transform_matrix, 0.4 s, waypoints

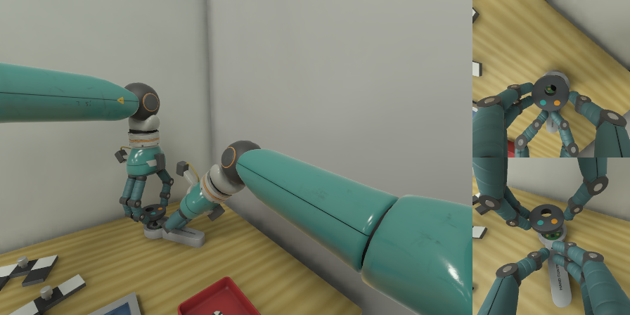R 574 175 825, 27 66 -70, 93 -37 1, 3, tips 0 -11 145, 12 9 146, -12 9 147. L 593 232 846, -1 1 -100, 95 -31 -1, 53, tips 0 35 146, 12 -35 147, -12 -34 146. Base. Camera 200 7 1091, 95 8 -29, 8 -100 0
right matrix: 0.254 0.927 0.275 0.574 0.654 -0.374 0.658 0.175 0.713 0.012 -0.701 0.825; gripper: 0.003; thumb: 0.000 -0.011 0.145; index: 0.012 0.009 0.146; middle: -0.012 0.009 0.147
left matrix: 0.305 0.952 -0.006 0.593 0.952 -0.305 0.010 0.232 0.008 -0.009 -1.000 0.846; gripper: 0.053; thumb: 0.000 0.035 0.146; index: 0.012 -0.035 0.147; middle: -0.012 -0.034 0.146
base: 0.000 0.000 0.000

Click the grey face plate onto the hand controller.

right matrix: 0.266 0.927 0.264 0.572 0.660 -0.375 0.651 0.173 0.703 0.000 -0.712 0.812; gripper: 0.009; index: 0.012 0.009 0.147; middle: -0.012 0.021 0.151
left matrix: 0.305 0.952 -0.004 0.597 0.952 -0.305 0.009 0.227 0.008 -0.006 -1.000 0.845; gripper: 0.037; thumb: 0.000 0.030 0.145; index: 0.012 -0.031 0.146; middle: -0.012 -0.030 0.146
